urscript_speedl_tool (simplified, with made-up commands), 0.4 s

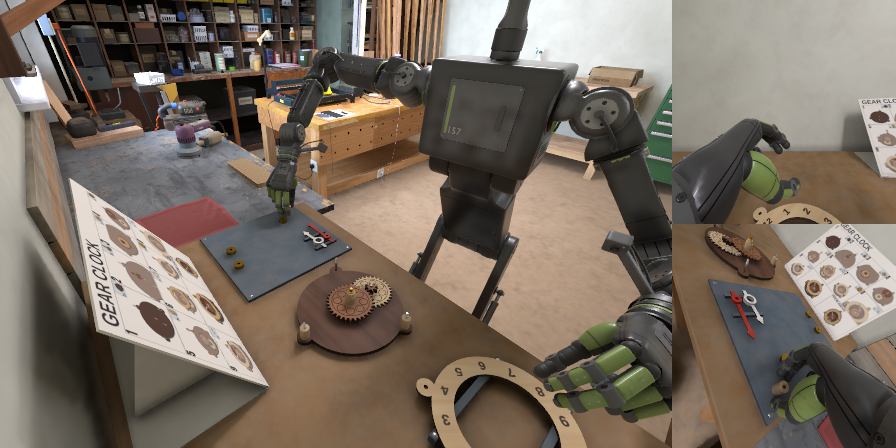R -138 483 836, 1 100 0, -26 0 -97, 30, tips 15 24 124, 24 70 125, 6 69 125, -10 40 66, -21 39 60. L 256 340 203, -81 58 -8, 34 58 74, 45, tips 15 -17 124, 24 -77 125, 7 -77 125, -10 -40 66, -21 -39 60. Base. Camera 1362, 1 54 84, 100 -2 0

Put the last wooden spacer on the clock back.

right: speedl(in_tool([-0.001, -0.001, 0.001, 0.00, 0.00, 0.00]), a=5)
right: rq_move(211)
right: set_thumb([0.000, 0.019, 0.000])
right: set_index([-0.001, -0.012, 0.000])
right: set_middle([0.000, -0.022, 0.000])
right: set_ring([0.000, 0.000, 0.000])
right: set_little([0.000, 0.000, 0.000])
left: speedl(in_tool([0.000, 0.000, 0.000, 0.00, 0.00, 0.00]), a=5)
left: rq_move(137)
left: set_thumb([0.000, 0.000, 0.000])
left: set_index([0.000, 0.000, 0.000])
left: set_middle([0.000, 0.000, 0.000])
left: set_ring([0.000, 0.000, 0.000])
left: set_little([0.000, 0.000, 0.000])
set_base([0.000, 0.000, 0.000])
